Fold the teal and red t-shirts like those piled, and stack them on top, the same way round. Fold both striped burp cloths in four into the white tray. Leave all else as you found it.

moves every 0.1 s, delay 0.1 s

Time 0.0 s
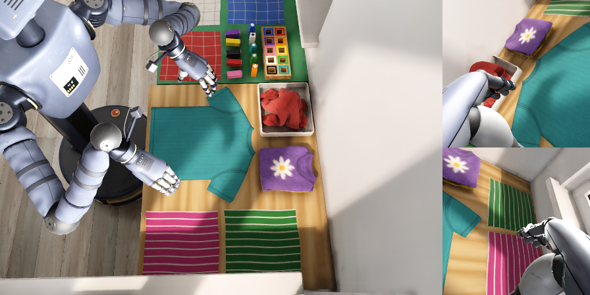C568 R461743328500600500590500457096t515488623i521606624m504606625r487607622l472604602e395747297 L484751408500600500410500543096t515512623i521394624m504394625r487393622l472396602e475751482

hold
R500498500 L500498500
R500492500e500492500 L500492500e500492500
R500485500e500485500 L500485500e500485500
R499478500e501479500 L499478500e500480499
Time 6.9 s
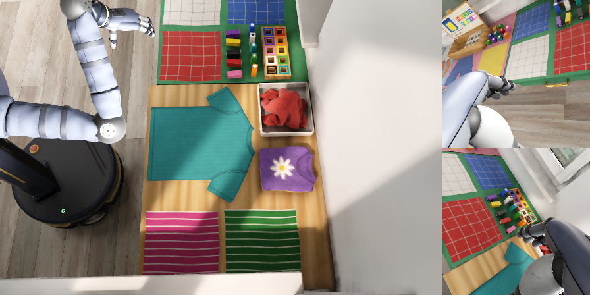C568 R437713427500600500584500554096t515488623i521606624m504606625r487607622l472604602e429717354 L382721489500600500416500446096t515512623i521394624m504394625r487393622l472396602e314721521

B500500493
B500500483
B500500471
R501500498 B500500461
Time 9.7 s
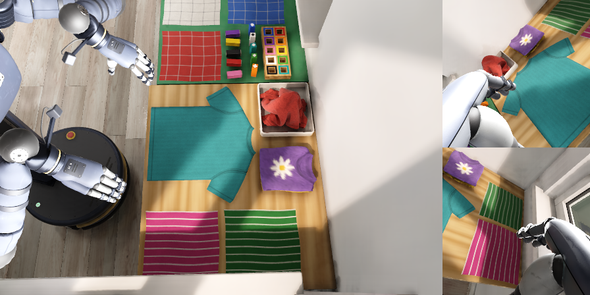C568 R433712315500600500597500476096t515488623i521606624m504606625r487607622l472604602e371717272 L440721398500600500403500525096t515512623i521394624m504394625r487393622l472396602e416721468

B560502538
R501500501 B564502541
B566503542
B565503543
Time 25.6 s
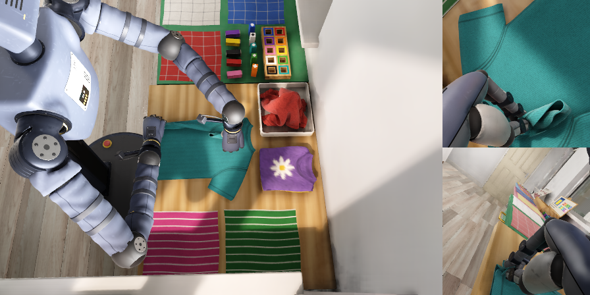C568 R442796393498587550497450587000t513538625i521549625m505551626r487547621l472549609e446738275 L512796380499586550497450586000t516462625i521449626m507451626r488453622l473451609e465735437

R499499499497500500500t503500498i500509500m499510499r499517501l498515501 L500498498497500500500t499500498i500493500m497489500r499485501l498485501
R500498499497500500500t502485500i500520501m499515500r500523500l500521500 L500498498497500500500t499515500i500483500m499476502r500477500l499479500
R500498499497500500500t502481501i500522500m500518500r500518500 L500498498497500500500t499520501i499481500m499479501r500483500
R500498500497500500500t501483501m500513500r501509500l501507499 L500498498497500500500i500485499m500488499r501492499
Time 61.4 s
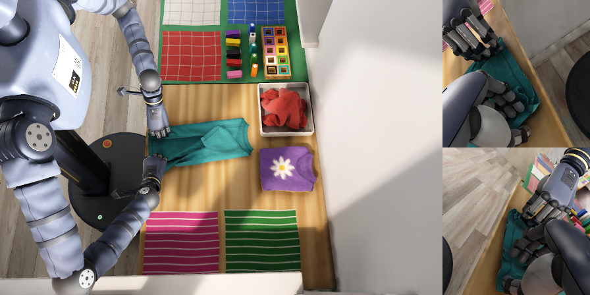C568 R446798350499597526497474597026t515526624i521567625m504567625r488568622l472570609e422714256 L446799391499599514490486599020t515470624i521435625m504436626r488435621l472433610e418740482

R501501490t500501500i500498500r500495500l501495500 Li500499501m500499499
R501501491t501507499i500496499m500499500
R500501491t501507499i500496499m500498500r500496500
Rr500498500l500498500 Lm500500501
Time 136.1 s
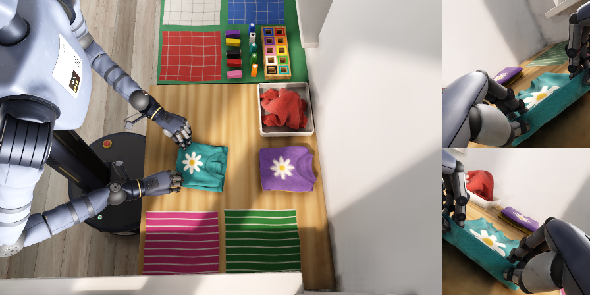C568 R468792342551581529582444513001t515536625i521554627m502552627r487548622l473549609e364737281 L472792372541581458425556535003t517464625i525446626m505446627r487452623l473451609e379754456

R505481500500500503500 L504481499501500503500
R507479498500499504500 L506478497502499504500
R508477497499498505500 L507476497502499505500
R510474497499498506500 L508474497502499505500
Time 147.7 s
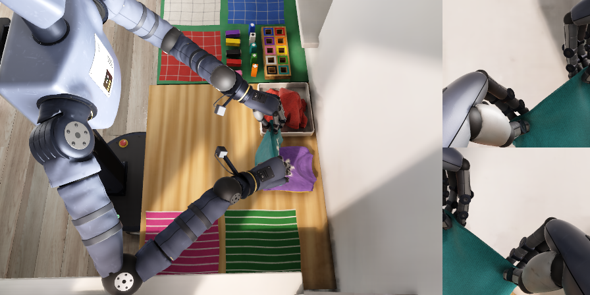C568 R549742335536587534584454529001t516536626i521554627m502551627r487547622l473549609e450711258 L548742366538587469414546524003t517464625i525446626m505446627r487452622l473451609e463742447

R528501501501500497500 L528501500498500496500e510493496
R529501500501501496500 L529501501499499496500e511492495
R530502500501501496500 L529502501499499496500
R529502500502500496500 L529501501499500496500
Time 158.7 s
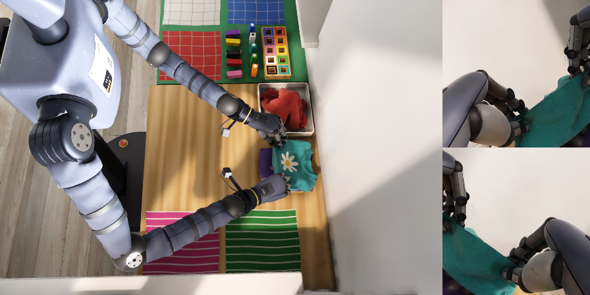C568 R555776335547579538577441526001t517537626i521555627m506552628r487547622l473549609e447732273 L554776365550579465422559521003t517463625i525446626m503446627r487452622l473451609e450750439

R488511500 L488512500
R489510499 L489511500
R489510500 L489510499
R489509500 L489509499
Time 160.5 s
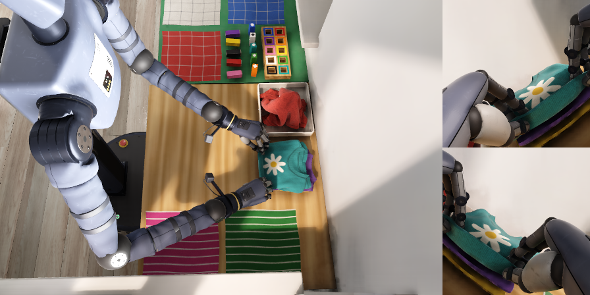C568 R543787335547579538577441526001t517537626i521555627m506552628r487547622l473549609e436737274 L542787365550579465422559521003t517464625i525446626m503446627r487452622l473451609e436755435

R506500499 L506500499
R506500499 L506500500
R506500499 L506500500
R506501500 L506500500
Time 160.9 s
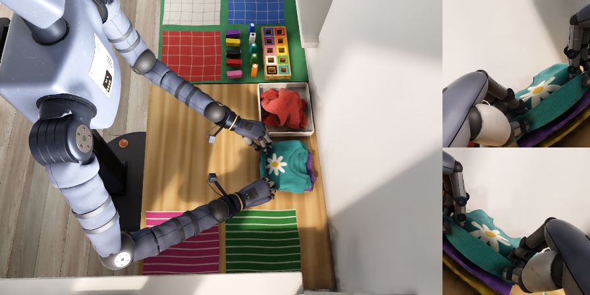C568 R545787334547579538577441526001t517537626i521555627m506552628r487547622l473549609e439736274 L544787365550579465422559521003t517463625i525446626m503446627r487452622l473451609e438755435

R505500500 L505500500
R503500500 L503500500
hold
hold
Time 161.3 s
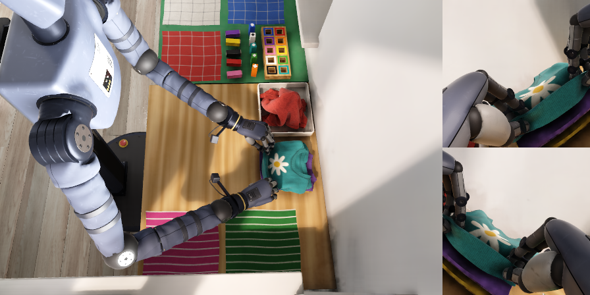C568 R547787334547579538577441526001t517537626i521555627m506552628r487547622l473549609e441736274 L546787365550579465422559521003t517463625i525446626m503446627r487452622l473451609e440754434

hold
R500500500
R500499500t502529487i499484493m499491494r500504500l498504501 L500499500t502472487i495514493m501508495r500497500l499496500
R499498500t499508495i500501498m498505497r500510500l498513501 L499498500t500493496i496499498m501494498r500490500l498489501
Rt498489499i499513500m499515498r499520501l499519500 Lt499511500i499487500m501488499r499481501l499477501
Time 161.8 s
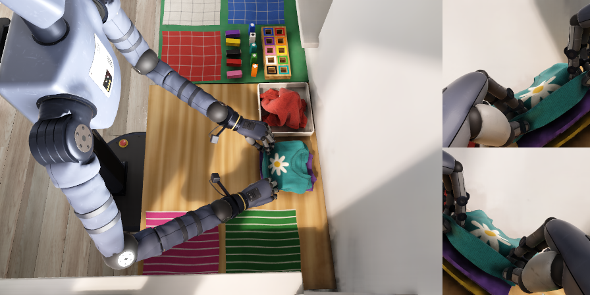C568 R547786334547579538577442526002t517537625i522555627m505553628r487549622l472552610e441736274 L546786365550579465422559521003t516463625i522444626m503445627r487450622l472449609e440754434

R498499500500500499500t498484499i498515499m500516498r500521501l501519499 L498499500t499516500i500488499m500484499r500482499l500483500
R497498500t499482500i499515498m500514499r500513499 L497499500t499517500i500485499m500487499r501488499
R495498500t500492500i500506499m500506500r501506499l501506499 L495499500t500508500i499493500m500494500r501493499l501495499
R494498500t500498500 L494498500t500501500
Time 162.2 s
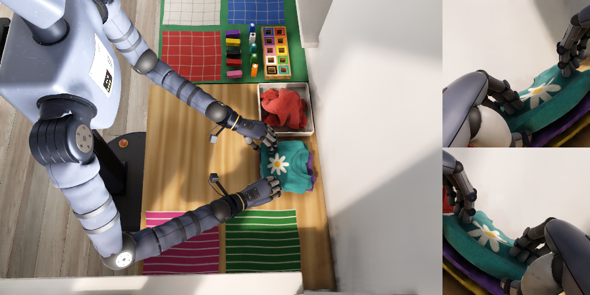C568 R546786334548579538576441526034t515522624i521572625m504571625r487570622l472572609e439736274 L545786365550579465422559521035t515478624i521429625m504428625r488431622l472430610e439754435

R492499500r500501500 L492498500i500501500
R491498500500500501500t500501500 L490499500500500501500
R489497500 L488498500
R487498500499500502500 L487497500500500502500
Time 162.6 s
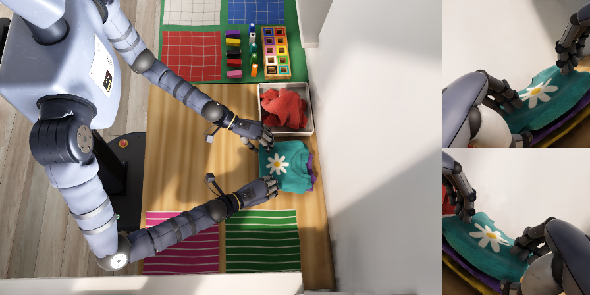C568 R543785334547579538577441526034t515522624i521572625m504572625r487572622l472574609e436737273 L542785365550579465422559521034t515478624i521429625m504428626r488428622l472427609e436755436

R486498500499500502500 L486497499501500502500
R486497500499500502500 L486497500501500502500e495501508
R486495499499500502500 L486495501501500503500e496501510
R486492498499500503500 L487493502501500503500e497501511
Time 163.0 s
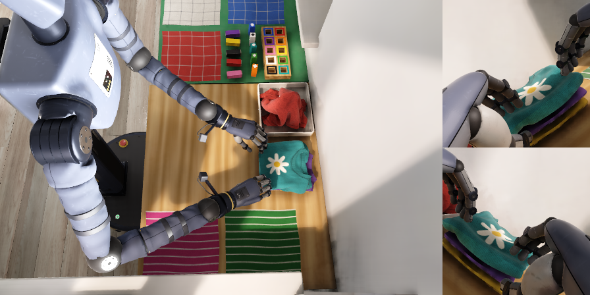C568 R537784334545581537578444527034t515522624i521572625m504572625r487572622l472574609e430737272 L536784365548581466420556522034t515478624i521429625m504428626r488428622l472427609e433756439

R486489496499500504500 L487489503501500504500e499500513
R487486495499500505500 L486486505501500504500e500499515
R487483493499500505500 L486483507501500505500
R486481492498500505500 L486482508501500506500
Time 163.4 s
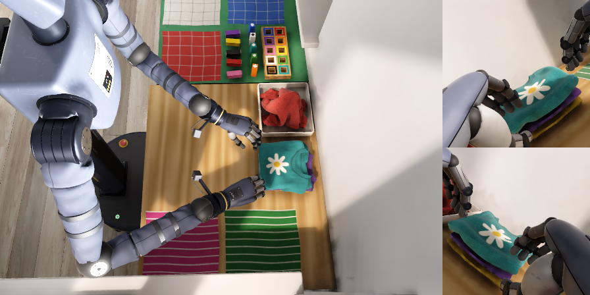C568 R531779332540584536582449528034t515522624i521572625m504572625r487572622l472574609e425735268 L529779366543584467417551522034t515478624i521429625m504428626r488428622l472427609e432756444

R486479490498500506500 L486479509502500506500
R487480490498500506500 L486480510502500506500
R492487494499500504500 L491487506501500504500
R497496498 L497495502
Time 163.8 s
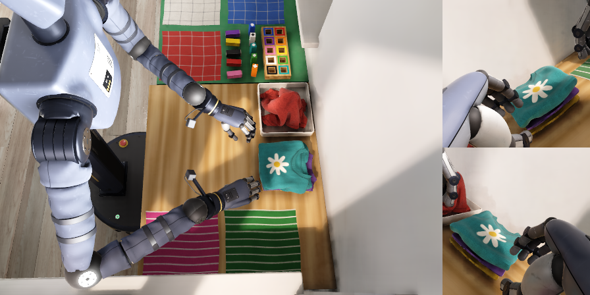C568 R525771327533588533585457529034t515522624i521572625m504572625r487572622l472574609e422728262 L523771370536588469413543523034t515478624i521429625m504428626r488428622l472427609e433755450

hold
hold
hold
hold
R493497498499496498500t500491500i500509500m500509500r500509500l500509500 L505490510501502500500t500508500i500492500m500492500r500492500l500491500
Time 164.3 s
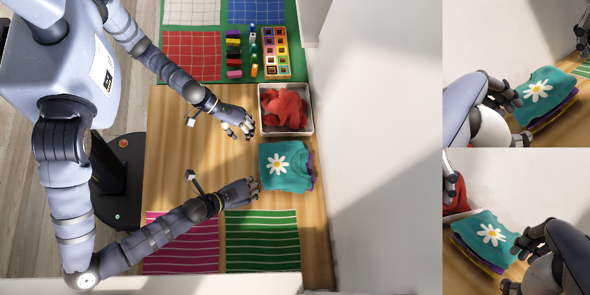C568 R525770327533589533586457529034t515522624i521572625m504572625r487572622l472574609e422727261 L523770370535588469413543523034t515478624i521429625m504428626r488428622l472427609e433755451

R486494496499492496500t500483500i500517500m500516500r500514501l501515501 L509480520503505499500t500517500i500483500m500484500r500487500l500483499
R484493496499490496500t500484500i500516500m500516500r500514500l501513500 L512477525504505499500t500523500i500477500m500482501r500479500l500480497
R484493497499490496500r500510499 L513480524503505499500m500483500r500483500
R484493497499491496500r500505499l500503499 L514482523503505499500m500490499l500494498
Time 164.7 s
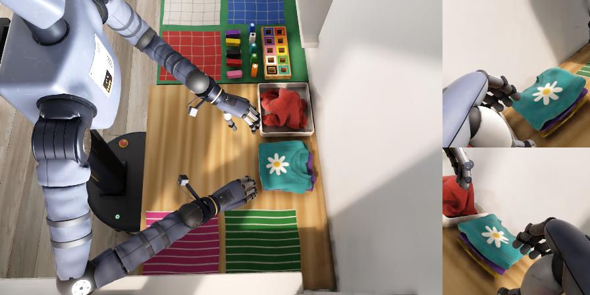C568 R520768326533588535581454538063t515508624i521587625m504586626r487585622l473589609e422718255 L526764377534589471414543529066t515493625i521412626m504414626r488414622l472410608e439752459

R484494497500492496500 L515484523503505499500l500497499
R484494497500492496500 L516488522503505499500t500501500
R484494497500492496500 L518493522502505499500e517480526
R485494498500492496500 L520497523502505499500
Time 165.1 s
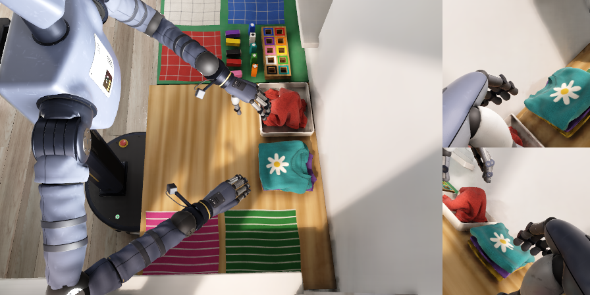C568 R513765325535586538572450548070t515504624i521590625m504590626r487590621l473591609e423705248 L532757387534590472418542537084t515502624i521404625m504404625r488404622l472403606e446745470

R486494498500492496500 L523499524503505499500
R486493498501492497500 L525501524503506498500
R486494498501493497500 L528502524502506498500
R486494499501493497500 L530502524502505498500
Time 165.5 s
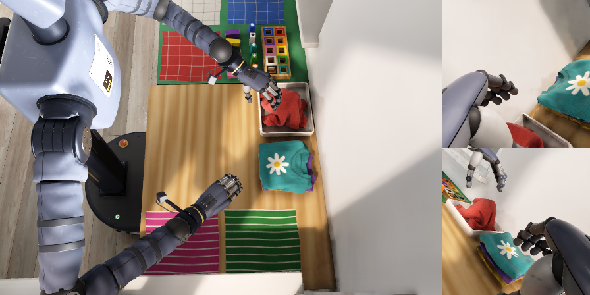C568 R507763324535583543563445555070t515504624i521590625m504590626r487590621l473591608e425695245 L542757397533590473422542546084t515503625i521404625m504404625r488404622l472403606e453736480

R486494500500493497500 L531502523503505498500
R487494500501494497500 L530502521502505499500
R487495500501494498500 L528502518502504499500
R487494500501494498500 L524503513501503499500
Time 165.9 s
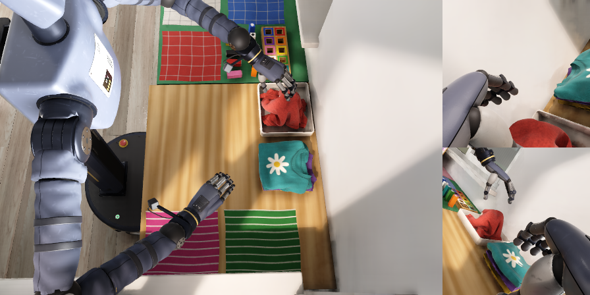C568 R501760323534581547555442560070t515504624i521590625m504590626r487590621l473591608e425688244 L555758407533591474427542553084t515503625i521404625m504404625r488404622l472403606e461725485

R488494500501494497500 L520504508
R488494500501495498500 L516506504
R488495501501495498500 L513509501
R488495502501495498500 L512512500500500499500
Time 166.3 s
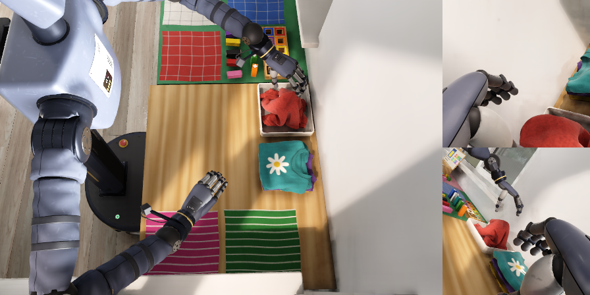C568 R496757324533579551547439564070t515504624i521590625m504590626r487590621l473591608e425683243 L564760411533591474428542556084t515503625i521404625m504404625r488404622l472403606e467720484

R489494501500495498500 L511517500
R490494502500495498500 L510521499
R491494503500496498500 L509525500
R492494504501496499500 L508528500
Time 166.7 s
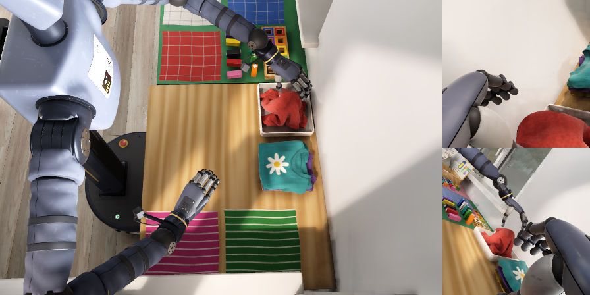C568 R490755324532578554541437566070t515504624i521590625m504590626r487590621l473591608e425680243 L568766410534590474429543556084t515503625i521404625m504404625r488404622l472403606e470720480

R494496503501496499500 L507528499
R497498502 L505518498
hold
hold
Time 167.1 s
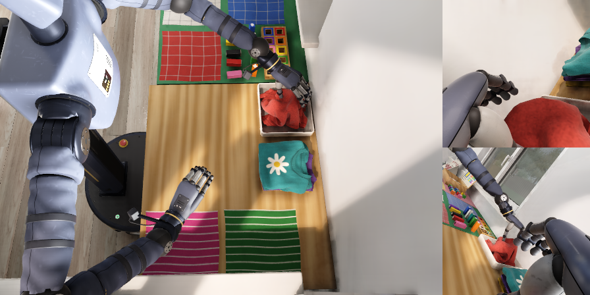C568 R487753325531576557536436567070t515504624i521590625m504590626r487590621l473591608e425677243 L570776410534590474429543556084t515503625i521404625m504404625r488404622l472403606e472723475

hold
R502501499 L502502500
hold
L502503499
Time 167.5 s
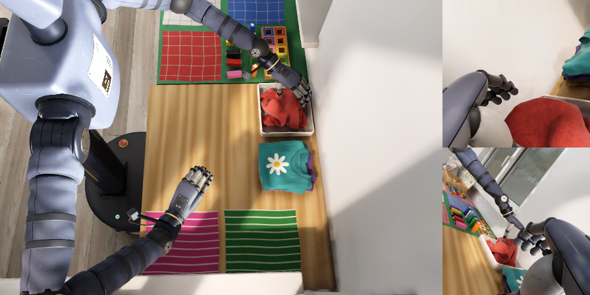C568 R486753325531576557536436567070t515504624i521590625m504590626r487590621l473591608e425677243 L570776410534590474429543556084t515503625i521404625m504404625r488404622l472403606e472723475

L504504500
hold
hold
hold
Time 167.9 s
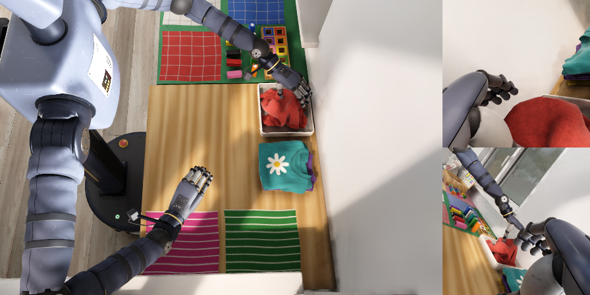C568 R486753325531576557536436567070t515504624i521590625m504590626r487590621l473591608e425677243 L571776410534590474429543556084t515503625i521404625m504404625r488404622l472403606e472723474

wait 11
Re499501500
hold
hold
Re497503500 Le500500500
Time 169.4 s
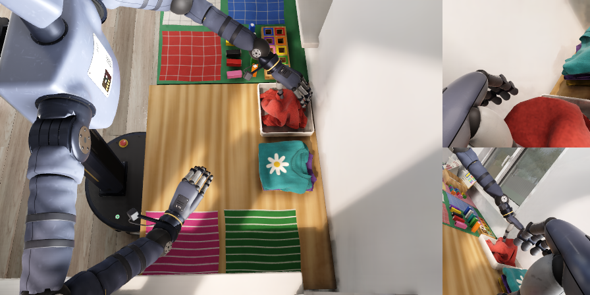C568 R486753325531577557536436568070t515504624i521590625m504590626r487590621l473591608e425677243 L571776410534590474429543556084t515503625i521404625m504404625r488404622l472403606e472723474

hold
hold
hold
hold
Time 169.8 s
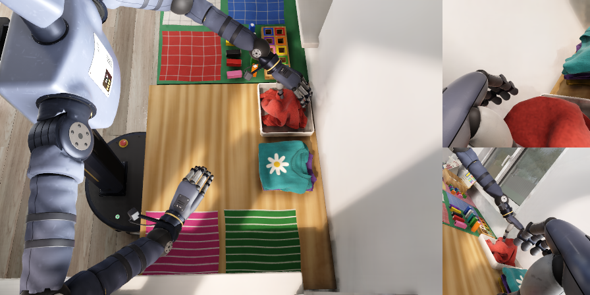C568 R487753325531577556536436568070t515504624i521590625m504590626r487590621l473591608e424677243 L571777410534590474429543556084t515503625i521404625m504404625r488404622l472403606e472723474

hold
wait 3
L500503499503500504500
L500506498506500508500
L500507498507500509500
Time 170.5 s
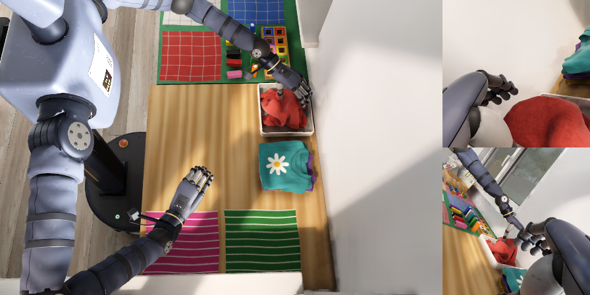C568 R487753325531577557536436568070t515504624i521590625m504590626r487590621l473591608e424678243 L571777410532591475428541556084t515503625i521404625m504404625r488404622l472403606e473723474

L500508498507500509500
R501500500 L500508499508500509500
L500507498508500508500
L500507498507500508500
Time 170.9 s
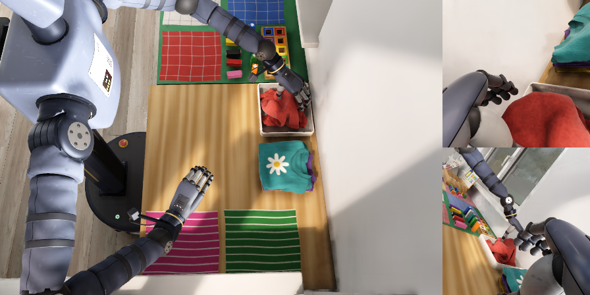C568 R487753326531577557536436568070t515504624i521590625m504590626r487590621l473591608e424678243 L570780410519597485424524560084t515503625i521404625m504404625r488404622l472403606e477719470

L500507499506500508500
L500504499504500505500
L500501500502500502500
L500501499
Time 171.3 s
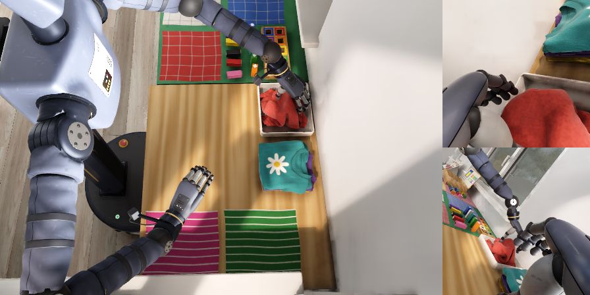C568 R487753326531577557536436568070t515504624i521590625m504590626r487590621l473591608e424678243 L570783410509599493422512561084t515503625i521404625m504404625r488404622l472403606e480717466

hold
hold
Lt500496500i500505500m500505500r500504500l500504502
hold
Lt500496500i500505500m500505500r500504500l501504502
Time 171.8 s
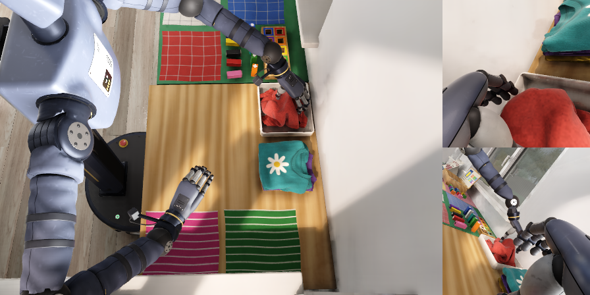C568 R487753326531577557536436568070t515504624i521590625m504590626r487590621l473591608e424678243 L569783410509599494422511561082t515502625i521405625m504405625r488405622l472404606e481717466

Lt500496500i500505500m500505500r500504500l501504502
Lt500496500i500505500m500505500r500504500l500505501
Lt500496500i500505500m500505500r500504500l500505501
Lt500496500i500505500m500505500r500505500l500506500
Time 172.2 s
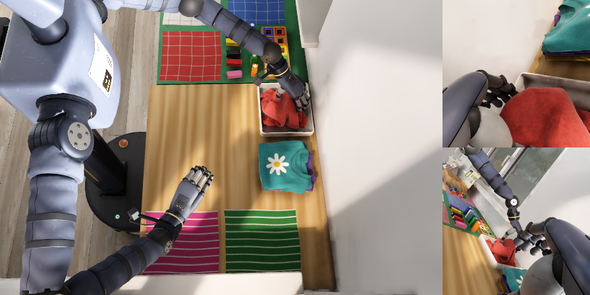C568 R487753326531577557536436568070t515504624i521590625m504590626r487590621l473591608e424678243 L569783410509599494422511561069t515496625i521413625m504412625r488410622l473411609e481717466

Lt500496500i500505500m500505500l500505500
Lt500496500i500505500m500505500r500505500l500504500
Lt500496500i500505500m500505500r500505500l500505500
Lt500496500i500505500m500505500r500505500l500505500
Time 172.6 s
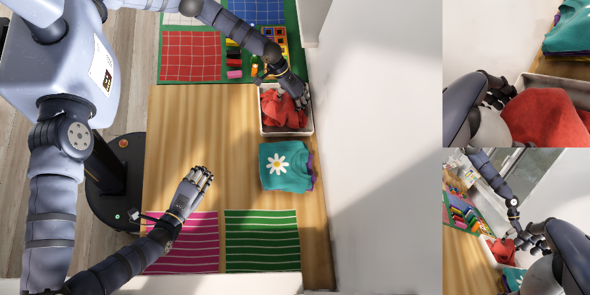C568 R487753326531577557536436568070t515504624i521590625m504590626r487590621l473591608e424678243 L569783410509599494422511561058t515491625i521419625m504418625r488416622l473417609e481717466

Lt500496500i500505500m500505500r500505500l500505500
Lt500496500i500505500m500505500r500505500l500505500
Lt500496500i500505500m500505500r500505500l500505500
Lt500495500i500505500m500505500r500505500l500505500
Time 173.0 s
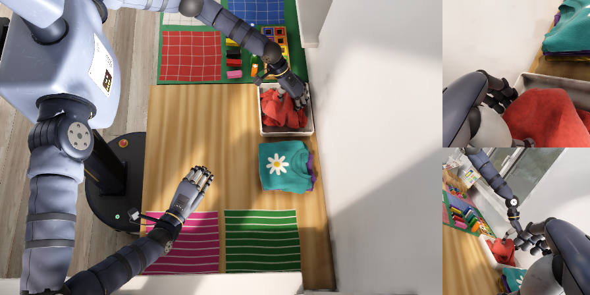C568 R487753326531577557536436568070t515504624i521590625m504590626r487590621l473591608e424678243 L569783410509599494422511561047t515487625i521425625m504425625r488422622l473424609e481717466

Lt500495500i500505500m500505500r500505500l500505500
Lt500495500i500505500m500505500r500505500l500505500
Lt500495500i500505500m500505500r500505500l500505500
Lt500495500i500505500m500505500r500506500l500505500
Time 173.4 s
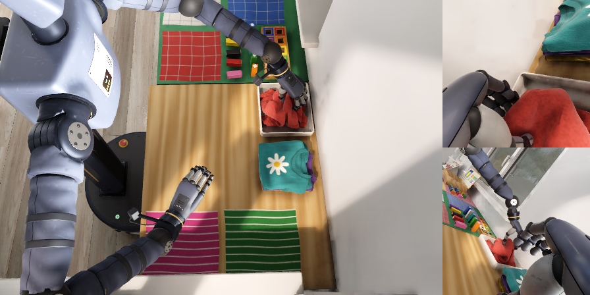C568 R487753326531577557536436568070t515504624i521590625m504590626r487590621l473591608e424678243 L569783410509599494422511561035t515481625i521431625m504431625r488429622l472431609e481717466

Lt500495500i500505500m500505500r500506500l500505500
Lt500494500i500506500m500505500r500506500l500505500
Lt500494500i500506500m500505500r500506500l500505500
Lt500494500i500506500m500505500r500506500l500505500
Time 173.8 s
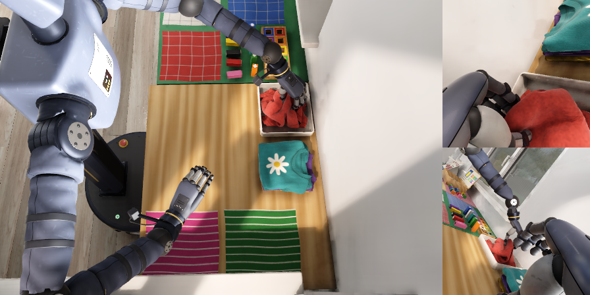C568 R487753326531577557536436568070t515504624i521590625m504590626r487590621l473591608e424678243 L569783410509599494422511561022t515475625i521438626m504437625r488436622l472437609e481717466

Lt500494500i500506500m500505500r500506500l500505500
Lt500494500i500506500m500505500r500506500l500505500
Lt500494500i500507500m500505500r500506500l500505500
Lt500493500i500507499m500505500r500506500l500505500
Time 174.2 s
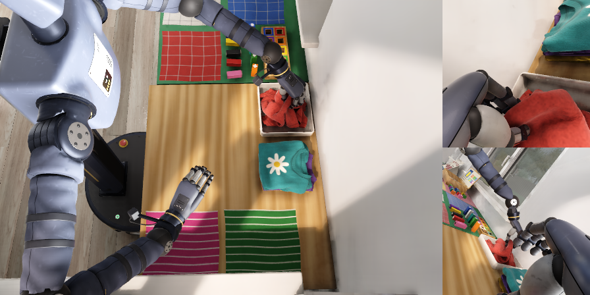C568 R487753326531577557536436568070t515504624i521590625m504590626r487590621l473591608e424678243 L569783410509599494422511561009t515468625i521445626m504444625r488444622l472444609e481717466

Lt500493499i500508498m500505500r500506499l501506500
Lt500491499m500505500r500506499
Lt500495499i499504499m500506500
Lt501483495i498509497m500503498
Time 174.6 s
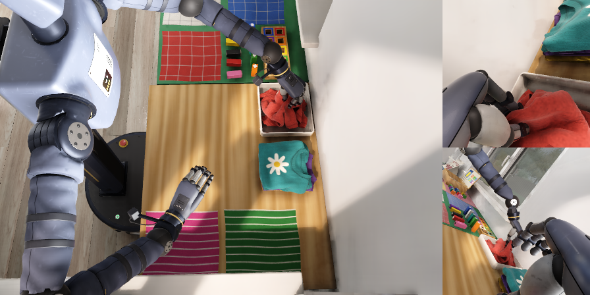C568 R487753326531577557536436568070t515504624i521590625m504590626r487590621l473591608e424678243 L569783410509599494422511561003t515467626i522448626m504449626r488451622l473450609e481717466

Lt503470489i498517493m500507496
Lt504460481i497523489m501509493
Lm501510495
Lm501509495
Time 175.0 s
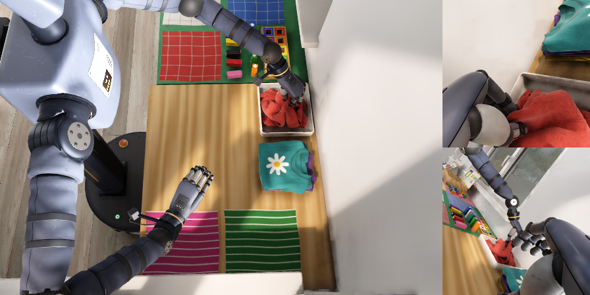C568 R487753326531577557536436568070t515504624i521590625m504590626r487590621l473591608e424678243 L569783410509599494422511561001t513465626i517448626m504450626r488453621l473451609e481717466

hold
L501501500
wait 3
L500501499
hold
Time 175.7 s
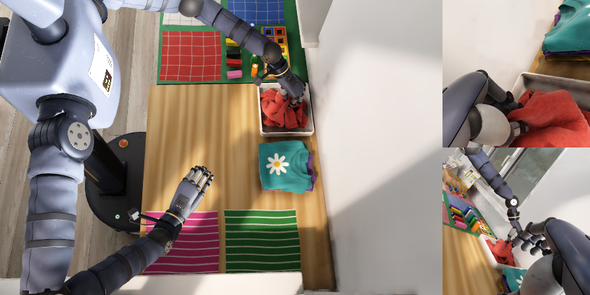C568 R487753326531577557536436568070t515504624i521590625m504590626r487590621l473591608e424678243 L569783410509599494422511561000t515464626i522448626m503450626r488453621l473451609e481717466

L501502500
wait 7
L500501500
hold
L501502499
